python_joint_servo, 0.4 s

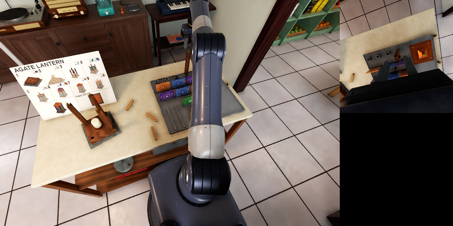R joints 21 66 19 4 85 -21, 716 -234 255, 18 0 -98, 0 -100 0, 42. Torso joints 535. Base. Camera 8 130 757, 52 -18 -84, -33 -94 0
arm.servo_j([0.364, 1.151, 0.331, 0.065, 1.488, -0.365])
arm.gripper.move(0.042)
torso.move(0.535)
base.move(0.000, 0.000, 0.000)

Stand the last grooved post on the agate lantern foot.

arm.servo_j([0.365, 1.170, 0.380, 0.065, 1.430, -0.370])
